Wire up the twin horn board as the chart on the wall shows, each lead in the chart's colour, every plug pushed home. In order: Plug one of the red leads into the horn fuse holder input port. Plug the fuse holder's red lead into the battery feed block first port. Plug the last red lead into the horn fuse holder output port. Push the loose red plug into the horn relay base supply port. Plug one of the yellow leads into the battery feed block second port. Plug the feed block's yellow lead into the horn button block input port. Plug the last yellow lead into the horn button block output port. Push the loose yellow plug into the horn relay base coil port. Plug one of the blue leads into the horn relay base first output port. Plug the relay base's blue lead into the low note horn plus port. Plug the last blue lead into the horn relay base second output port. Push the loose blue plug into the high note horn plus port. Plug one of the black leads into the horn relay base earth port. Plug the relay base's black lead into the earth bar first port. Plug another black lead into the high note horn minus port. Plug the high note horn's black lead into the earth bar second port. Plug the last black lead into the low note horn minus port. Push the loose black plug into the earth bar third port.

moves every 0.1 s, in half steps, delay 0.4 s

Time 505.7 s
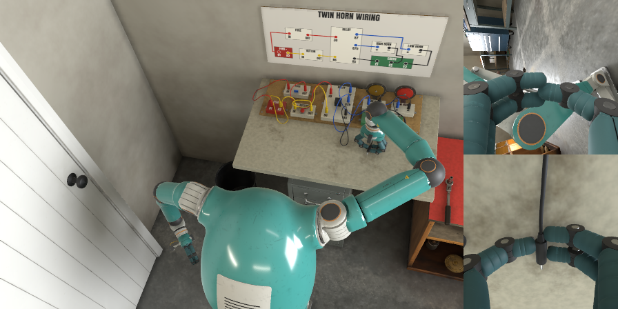C555 R575867490499600501588501453007t500487629i512510631m488513629e601804419 L378973422541537417480593531000t500506629i512497630m488497630e363878465

R509444500513496501500t500504498i500496499m500496498e503478473
R513438499528492501500t500506497i500495498m500495497e510476443
R516450498540488502500
R521458498546486500500
R524460500548486495500i500494497m500497499
R527466503546486490500i500495498m500497500
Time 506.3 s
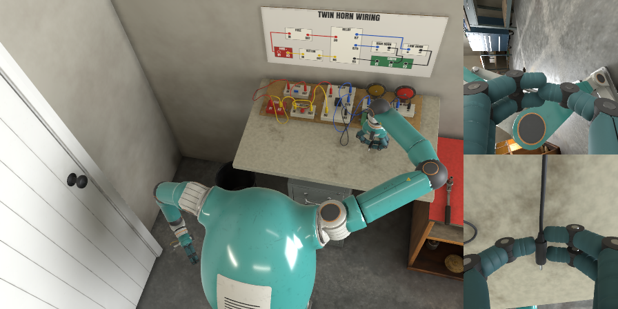C555 R576858490498599511590507456006t500488629i512510631m488512629e602801412 L378973422541537417480593531000t500506629i512497630m488497630e363878465

R533466506546486485500t500504498m500498500
R537470510546484481500
R541472516544484475500m500497499
R543474526540482469500
R546478535537478466500
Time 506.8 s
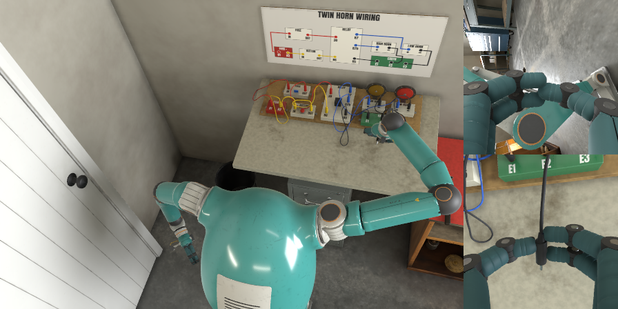C555 R583848491500586551595516473006t500488629i512510631m488512630e604800389 L378973422541537417480593531000t500506629i512497630m488497630e363878465

R548486550538476469500
R550494561540474474500t500505497i500495497
R543506567541474487500
R536516566538478497500t500506497i500494497m500496498
R526514546529486504500
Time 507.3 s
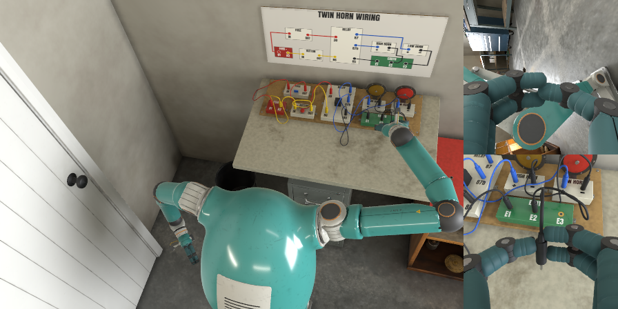C555 R596841500507559580600496494006t500488629i512510631m488512630e603800379 L378973422541537417480593531000t500506629i512497630m488497630e363878465

R512510523519494506500
R505506513513496506500
R501510512511496505500
R503508512510498507500e508522508
R506508511510498507500e506524507 Le505502504
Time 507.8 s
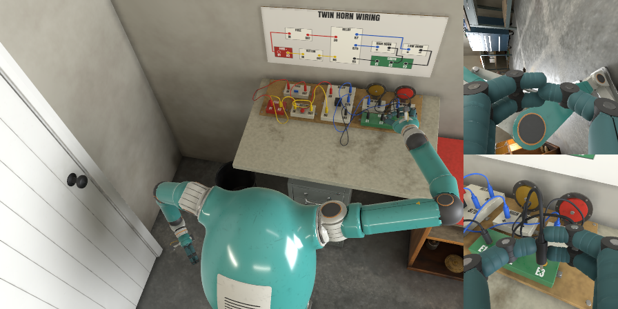C555 R604843514495534594599491508005t500488629i512510631m488512630e605803387 L378973422541537417480593531000t500506629i512497630m488497630e363878465

R506510511511498505500
R505512513513498506500
R504534517510498507500
R504530515508498506500
hold
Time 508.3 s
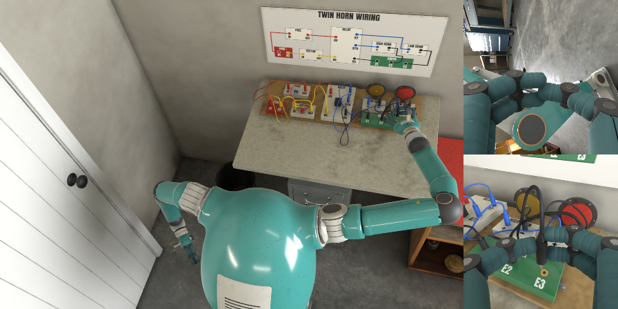C555 R604844517491524597599495510005t500488629i512510631m488512630e606808389 L378973422541537417480593532000t500506629i512497630m488497630e364877466

hold
hold
hold
hold
hold
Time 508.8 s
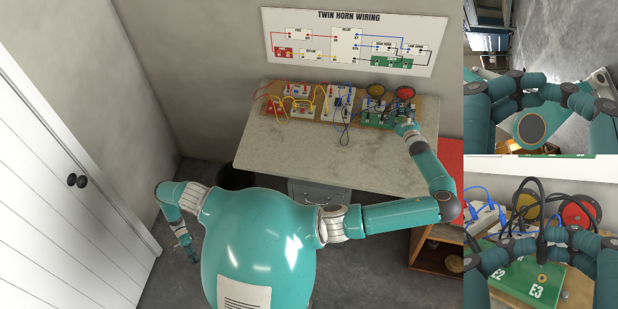C555 R605850520489518598599499511005t500488629i512510631m488512630e607812393 L378973422541537417480593531000t500506629i512497630m488497630e364878466

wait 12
R499512497501500498500
R501520494502498496500t500505498
R501520498i500495498m500497499
R500514504t500504498
R498512505
R499510502
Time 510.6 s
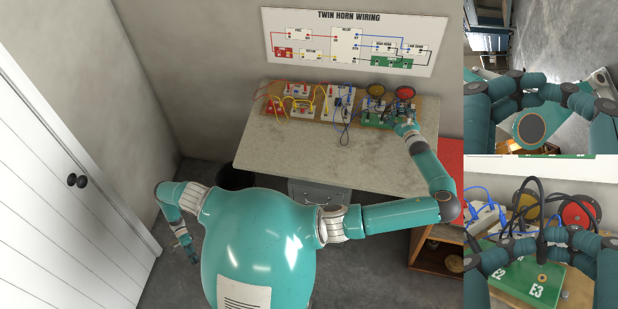C555 R605851520489518598599498511005t500488629i512510631m488512630e607813393 L378973422541537417480593531000t500506629i512497630m488497630e364878466

R501508498i500496498
R502504495
R501502492
R500502491m500497499
R500502491
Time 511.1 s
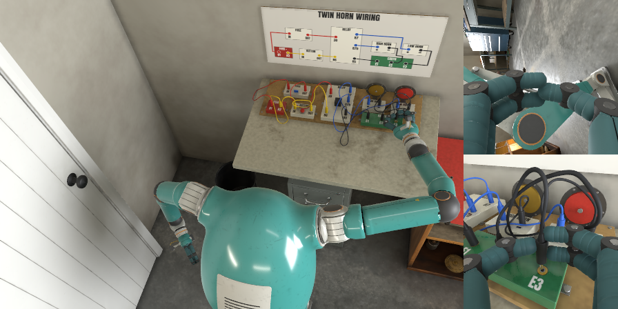C555 R605854520489517598599497512006t500488629i512510631m488512630e607815394 L378973422541537417480593531000t500506629i512497630m488497630e364878466

R501502492
hold
hold
hold
hold
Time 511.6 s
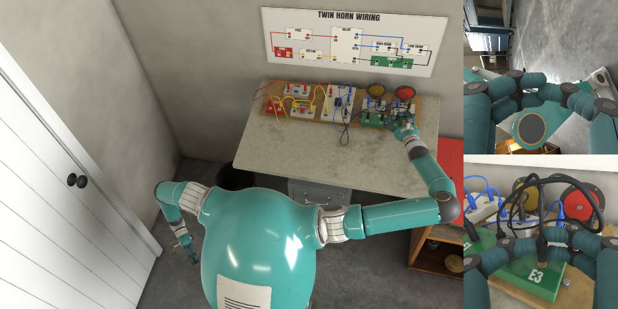C555 R605855518489517598599497512006t500488629i512510631m488513631e607814392 L378973422541537417480593531000t500506629i512497630m488497630e364878466

R498502504t500507496i500493497m500494497
R497504507501500498500t500512492i500489494m500490494
R498508505t500515490i500487492m500487492
R499514502
R500518500
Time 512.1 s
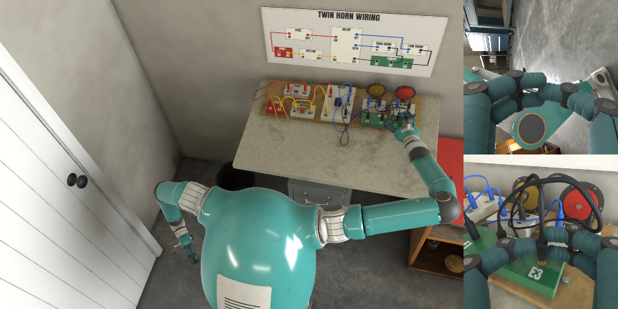C555 R605855518489517598599497512005t500488629i512509631m488513631e607814393 L378973422541537417480593531000t500506629i512497630m488497630e364878466

R500524500497500501500m500488494
R500526500
R499532497496500500500
R499536497494500499500
R499542497
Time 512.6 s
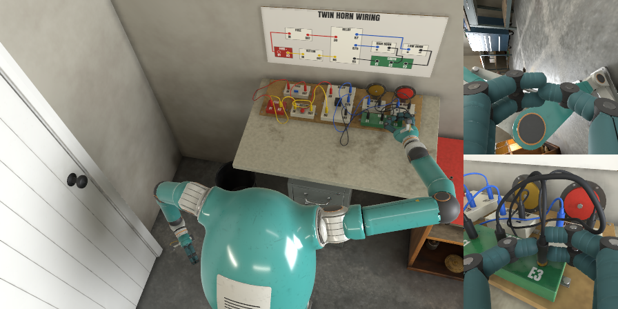C555 R605856519489516598599496512003t500490628i512509630m488512630e607815394 L378973422541537417480593531000t500506629i512497630m488497630e364878466

hold
R502530496
R500516496497502503500
R500504496498502504500
R500502496501500503500
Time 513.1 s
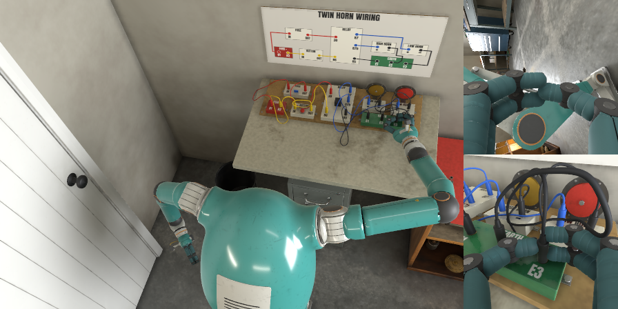C555 R605858519489517598599494512003t500491628i512509631m488512630e607816394 L378973421541537417480593531000t500506629i512497630m488497630e364878466

hold
hold
hold
Ri500486492m500487493
Rt500511493i500489493m500489494
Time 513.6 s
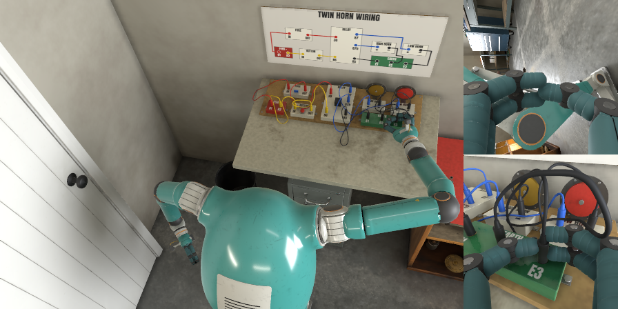C555 R605858519489518598599496512003t500490628i512509631m488512630e607816394 L378973422541537417480593531000t500506629i512497630m488497630e364878466

R499502497t500501498i500499497m500498498
Rt500491501i500509499m500506500
Rt500488502i500511499m500508500
Rt500488502i500511500m500508501
Rt500494501m500505501
Ri500502500m500502500
hold
Ri500499500
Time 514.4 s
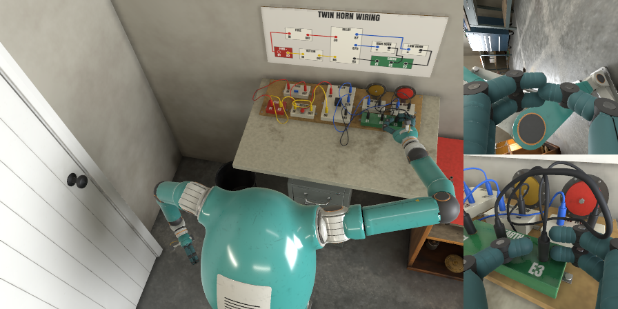C555 R605858519489518598599496512023t500479630i512519630m488520630e607816394 L378973422541537417480593531000t500506629i512497630m488497630e364878466

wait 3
R501496498
R501488494
R502476486
R502466477
R509452465496506498500
R520440450489514495500
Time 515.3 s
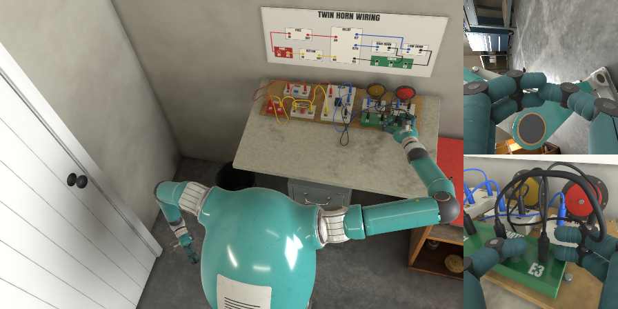C555 R605857518489517598599496512027t500477630i512521630m488521630e607815393 L378973422541537417480593531000t500506629i512497630m488497630e364878466

R523436442482516492500
R522434444476514490500
R522436446474512491500e463434449
R517446455477510492500
R508462466483502495500
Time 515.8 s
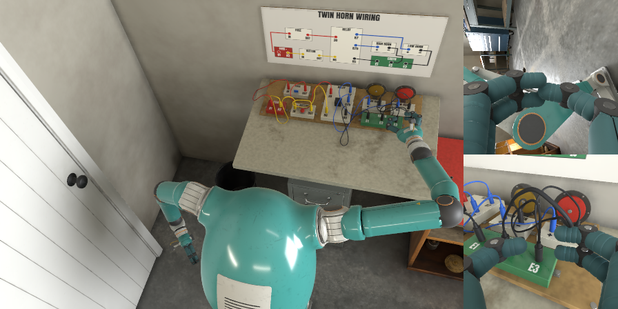C555 R608846509496523597600494505027t500477630i512521630m488521630e604802381 L378973422541537417480593531000t500506629i512497630m488497630e364878466

R500472476487494499500
R498474479491492500500
R499474478491494500500
R499474478489494500500
R501472478489494500500
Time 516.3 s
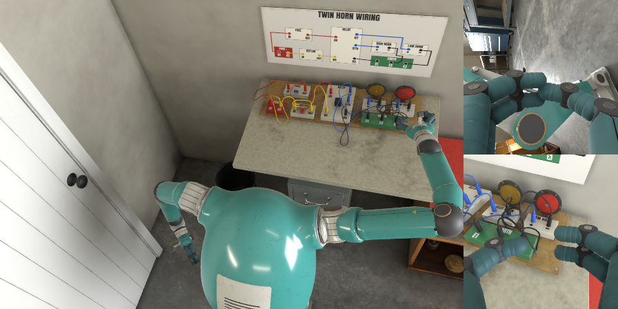C555 R612832497505541591599488500027t500477630i512521630m488521630e598793371 L378973422541537417480593531000t500506629i512497630m488497630e364878466

R495468472491492505500
R483458460494490515500
R481460463497492516500
R489478480500494509500
hold
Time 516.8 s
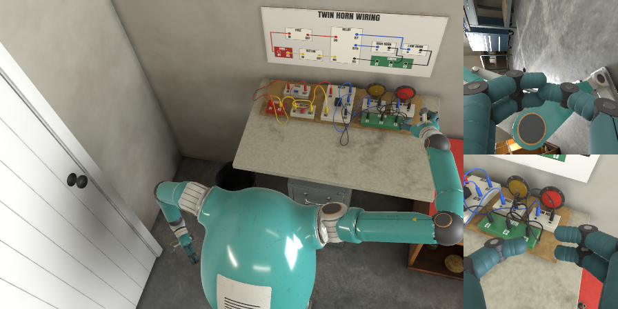C555 R612825491499549587599488508027t500477630i512521630m488521630e596792366 L378973422541537417480593531000t500506629i512497630m488497630e364878466

hold
hold
hold
hold
hold
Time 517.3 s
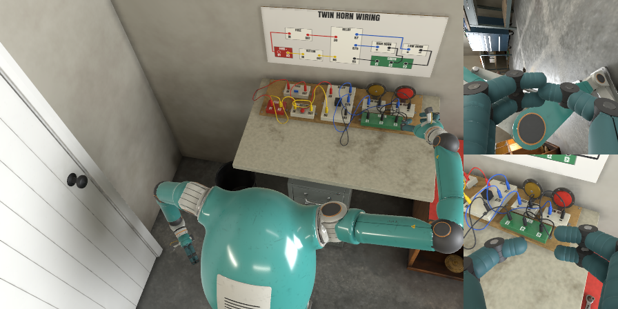C555 R609819485490550586599497513027t500477630i512521630m488521630e595793362 L378973422541537417480593531000t500506629i512497630m488497630e364878466

hold
hold
hold
hold
hold
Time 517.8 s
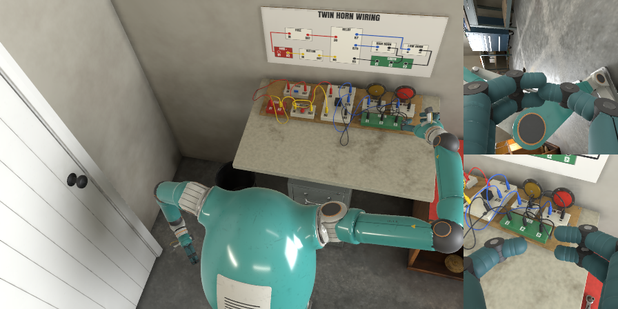C555 R609819485490550586599496513027t500477630i512521630m488521630e595793362 L378973422541537417480593531000t500506629i512497630m488497630e364878466

hold
hold
hold
hold
hold
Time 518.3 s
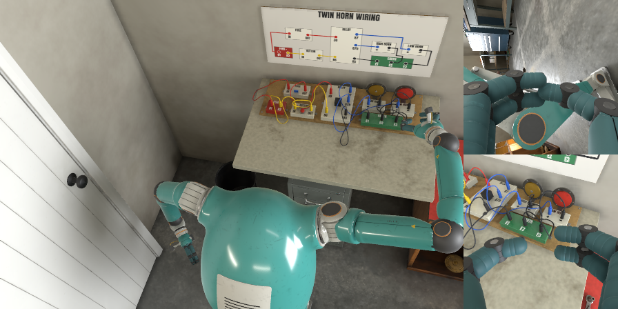C555 R609819485490550586599496513027t500477630i512521630m488521630e595793362 L378973422541537417480593531000t500506629i512497630m488497630e364878466

done
